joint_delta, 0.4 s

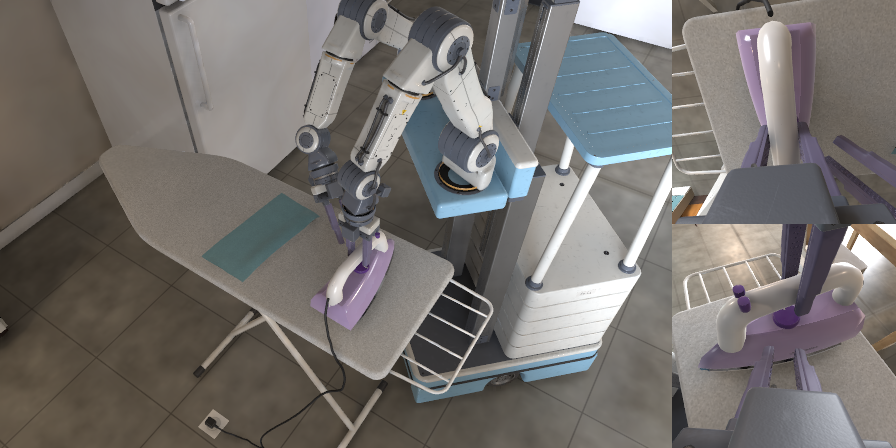R joints -38 42 107 79 41 -135, 573 242 1006, -18 68 -71, 97 26 0, 22. L joints 26 17 132 0 31 17, 561 319 1022, 0 0 -100, 68 -73 0, 29. Torso joints 793. Camera 731 1100 2035, -10 -66 -75, -98 19 -3

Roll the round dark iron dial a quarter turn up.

R519452478313488671515 L677457526500518330471
